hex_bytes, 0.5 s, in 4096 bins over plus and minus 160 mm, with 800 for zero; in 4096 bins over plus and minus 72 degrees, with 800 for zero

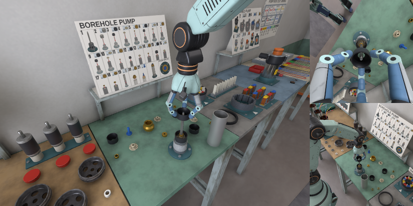R 94 324 438, 0 100 0, -71 0 71, 48, tips 0 -33 147, 28 15 147, -27 16 147. Base. Camera 1336, -2 55 84, 100 3 0

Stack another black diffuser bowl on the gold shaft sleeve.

801806BE8800800800C40800800800800800800800800800800800800
